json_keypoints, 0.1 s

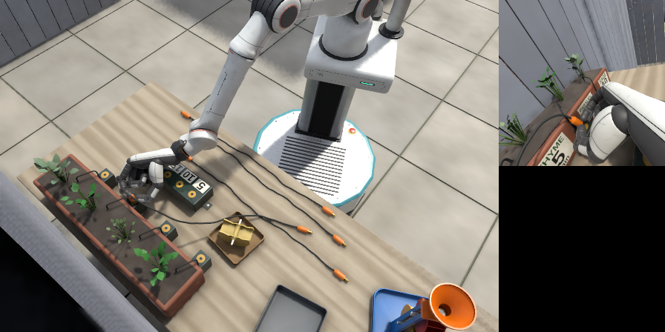R 763 -509 67, 86 -10 -49, -12 -99 -1, 0, tips 22 50 155, 26 79 155, 9 64 89, -14 62 79, -31 60 72. Base. Camera 1199 -40 1086, -53 -13 -83, -26 96 1
{"arm": {"points": [659.4, -497.3, 126.5, 764.4, -499.4, 67.6, 762.0, -519.3, 67.4], "thumb": [22.5, 50.1, 154.8], "index": [26.1, 79.1, 155.3], "middle": [9.2, 63.8, 88.7], "ring": [-14.0, 61.9, 79.3], "little": [-31.4, 59.6, 71.9]}, "base": [0.0, 0.0, 0.000]}

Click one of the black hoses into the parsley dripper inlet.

{"arm": {"points": [659.1, -496.9, 125.4, 764.4, -499.5, 67.1, 761.9, -519.3, 66.9], "thumb": [24.7, 63.2, 148.8], "index": [28.6, 66.8, 148.2], "middle": [9.2, 63.8, 88.8], "ring": [-14.2, 61.9, 79.1], "little": [-30.8, 59.6, 72.1]}, "base": [0.0, -0.1, 0.000]}
